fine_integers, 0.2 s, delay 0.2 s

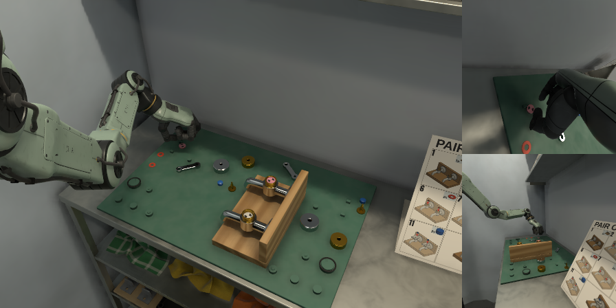R 639 314 43, 0 0 -100, 77 -64 0, 10, tips 22 36 129, 23 77 130, 8 54 85, -13 49 78. Base. Camera 7 -443 841, 56 49 -66, 64 -77 -3
63943,31411,4286,28416,13329,-73,1032,2206,3584,12889,2342,7692,13014,829,5360,8525,-1337,4913,7801,0,0,0

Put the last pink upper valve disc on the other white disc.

64187,31604,3267,28415,13334,-84,1227,2196,3455,12905,2363,7832,13013,829,5260,8925,-1341,4860,7997,17,1,1
